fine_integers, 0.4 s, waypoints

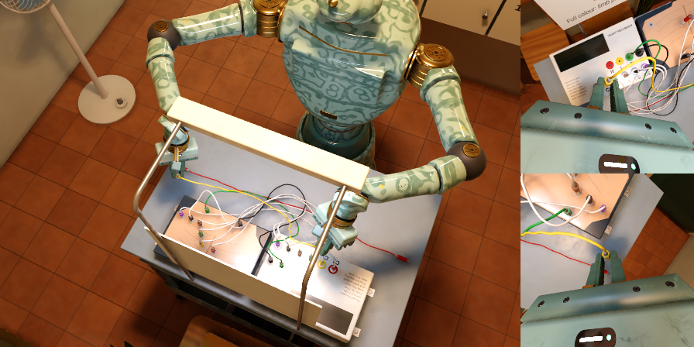R 580 -311 153, 29 -4 -96, 66 -72 23, 12. L 632 161 215, 42 -13 -90, -55 -82 -14, 12. Base. Camera 989 226 1429, -36 -22 -91, -43 90 -5
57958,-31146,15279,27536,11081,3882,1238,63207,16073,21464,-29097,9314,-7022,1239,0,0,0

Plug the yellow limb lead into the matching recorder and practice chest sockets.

65822,-29028,14451,29517,7512,8569,40,67790,12329,18049,-30017,6534,-10696,42,-15,1,0
